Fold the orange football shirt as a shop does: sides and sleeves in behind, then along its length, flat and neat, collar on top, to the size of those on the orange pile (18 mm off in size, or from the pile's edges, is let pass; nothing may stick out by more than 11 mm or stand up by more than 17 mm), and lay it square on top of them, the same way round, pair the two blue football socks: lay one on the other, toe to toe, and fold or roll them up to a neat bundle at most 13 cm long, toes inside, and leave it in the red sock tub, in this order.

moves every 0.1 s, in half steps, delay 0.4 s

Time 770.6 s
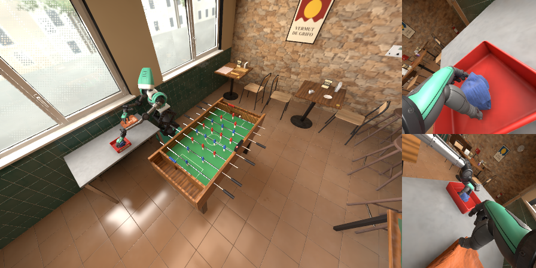C548 R212824609497598479487479403041t515508624i515585626m506544574r490540566l479539559e221818719 L203854532492599492569512572095t515509624i521398626m504399625r488398621l473402606e293792599

hold
L500500502502500500500
hold
hold
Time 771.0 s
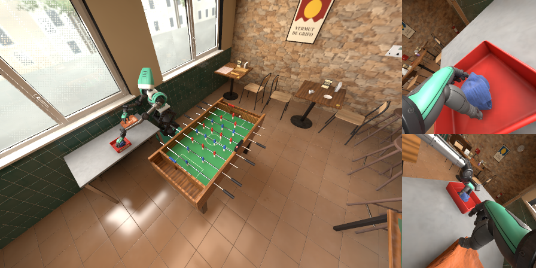C548 R212824609497598479487479403041t515508624i515585626m506544574r490540566l479539559e221818719 L203854531492599492569511572095t515509624i521398626m504399625r488398621l473402606e292790599

L500498500
hold
hold
hold
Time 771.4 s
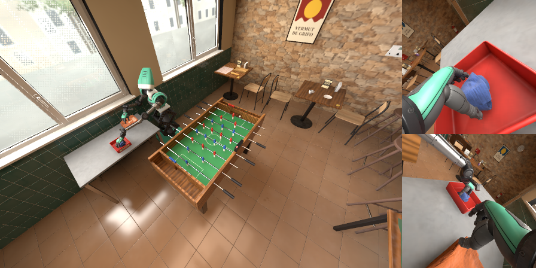C548 R211824609497598479487479403041t515508624i515585626m506544574r490540566l479539559e221818719 L203854532492599493569511572095t515509624i521398626m504399625r488398621l473402606e292790599

L500494500t500504499i500496499m500495501r500495500l499494497
L500490500
L500488500m500496500l499494497
L500486500
L500482500498500498500
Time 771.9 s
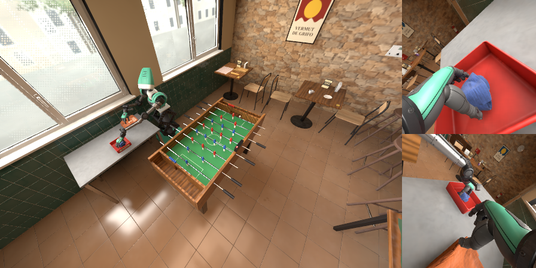C548 R211824609497598479487479403041t515508624i515585626m506544574r490540566l479539559e221818719 L203853532492599493569511572096t515509624i521398625m504398625r488397621l472401605e292790599

L502480500
L502478500
L502476500
L502476502500500502500
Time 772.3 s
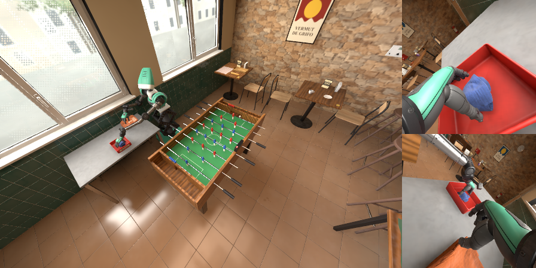C548 R212824609497598479487479403041t515508624i515585626m506544574r490540566l479539559e221818719 L203851531493599492569511572096t515512623i521396625m503394625r488393621l471396602e294791599

L502478502
L502478502
L502478504
L504482504498500500500
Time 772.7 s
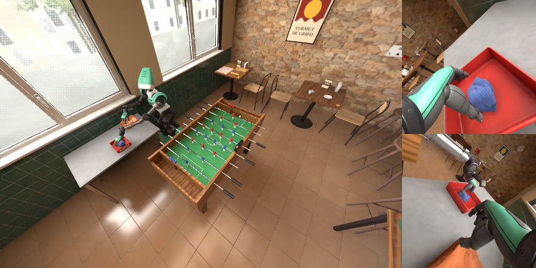C548 R211824609497598479487479403041t515508624i515585626m506544574r490540566l479539559e221818719 L203846531493599492568511572096t515512623i521396625m503394625r488393621l471395602e296794597

L504484502
L502486502
L502490504
L502494502
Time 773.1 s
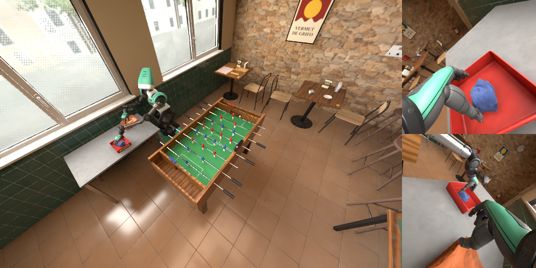C548 R211824609497598479487479403041t515508624i515585626m506544574r490540566l479539559e221818719 L204841532492599491568512572096t515512623i521396625m503394625r488393621l471395602e298796597

hold
hold
hold
R502496500t500495500i500505500 L504484506500502502500
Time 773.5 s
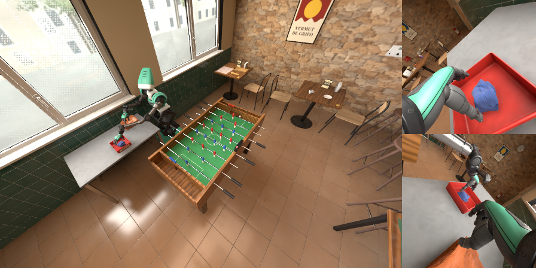C548 R212824609497598479487479403041t515508624i515585626m506544574r490540566l479539559e221818719 L204839532492599491568512572096t515512623i521396625m503394625r488393621l471395602e299797596

R504490498t500489500i500511500 L509470510
R508486496500498500500t500484500i500515499 L517458515500502502500
R510484497t500484499i500516498 L523454519500504502500
R510484497500496500500 L533454524498504502500
R510482497498496500500 L541456528498504502500
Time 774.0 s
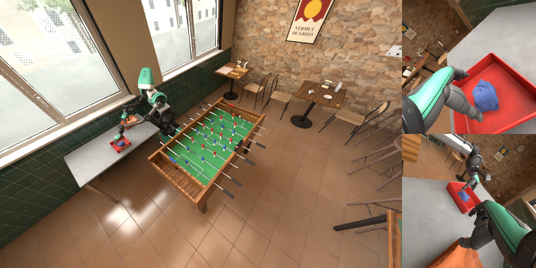C548 R212823609497598479487479403045t515506624i515588626m506544574r490540566l479539559e221817718 L205837533491599491569513571096t515512623i521396625m503394625r488393621l471395602e302798596

R514480495 L555460529498506502500
R516480493498498500500 L567462529498506502500
R516482493500496502500 L574468532498506502500
R516484493500496502500 L578472532500506502500
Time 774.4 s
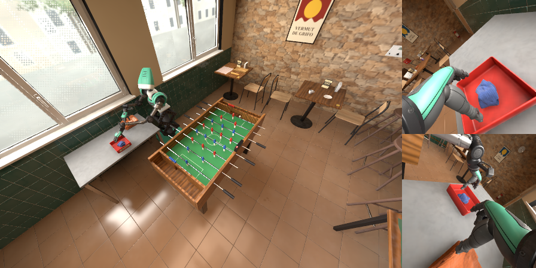C548 R214820608498598479489479403070t515489623i515606624m506544574r490540566l479539559e220817717 L210828537489599490570515570096t515512623i521396625m503394625r488393621l471395602e310805594

R516484495498496500500 L576478534500506500500e574520494
R516488495498496500500 L572482534498508500500
R514490495 L568484532498508502500
R514492495500498500500 L566488531500506502500
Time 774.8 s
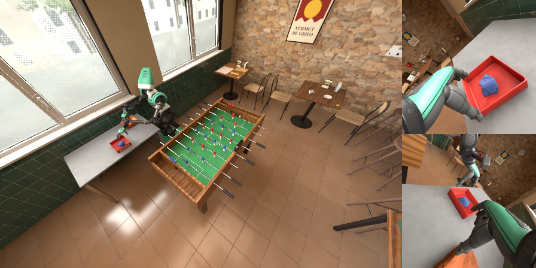C548 R217816607498598478491478403071t515488623i515606623m506544574r490540566l479539559e220816714 L224820544486598488572518567096t515512623i521396625m503394625r488393621l471395602e325812593

R512494497498498500500 L561490527500504500500
R510496499498496500500 L553492525500504500500
R508498498 L543496520500504500500
R508498498 L535498516500504500500
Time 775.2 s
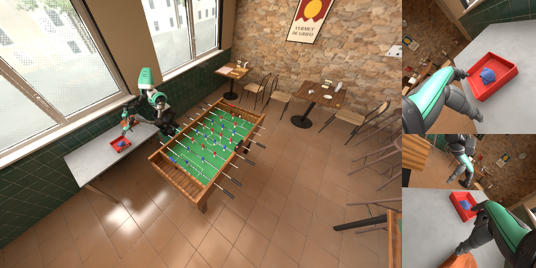C548 R220814606498597477493477403071t515488623i515606623m506544574r490540566l479539559e220815712 L240817550484598487575521563096t515512623i521396625m503394625r488393621l471395602e340815594

L520500509
hold
hold
hold
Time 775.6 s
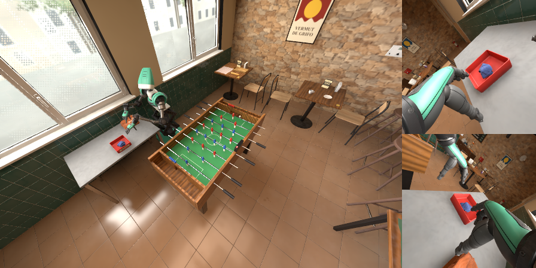C548 R222813605499597476495476403071t515488623i515606623m506544574r490540566l479539559e221816712 L250816555483598487577521561096t515512623i521396625m503394625r488393621l471395602e350817595

hold
hold
hold
hold
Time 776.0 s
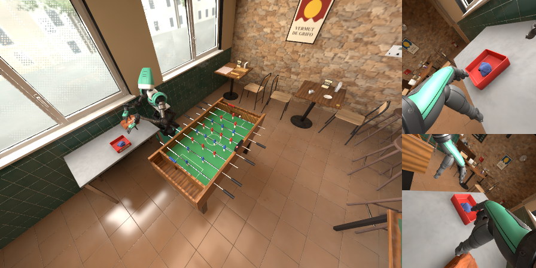C548 R223813605499597476495476403071t515488623i515606623m506544574r490540566l479539559e221816712 L252816556483598487577521560096t515512623i521396625m503394625r488393621l471395602e351817596

L500498500
hold
hold
hold
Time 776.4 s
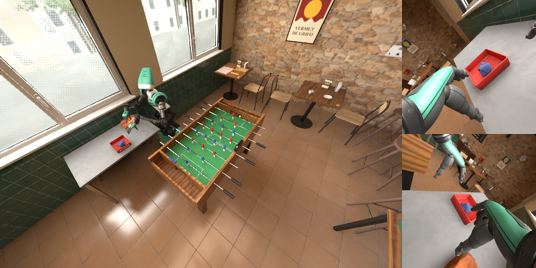C548 R223813605499597476495476403071t515488623i515606623m506544574r490540566l479539559e221816712 L252816556483598487577521560096t515512623i521396625m503394625r488393621l471395602e351817595

hold
hold
hold
hold
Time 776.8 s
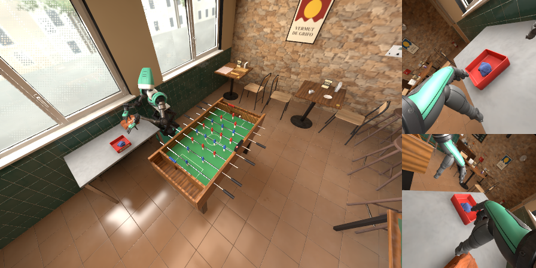C548 R223813605499597476495476403071t515488623i515606623m506544574r490540566l479539559e221816712 L252816556483598487577521560096t515512623i521396625m503394625r488393621l471395602e351817595

done
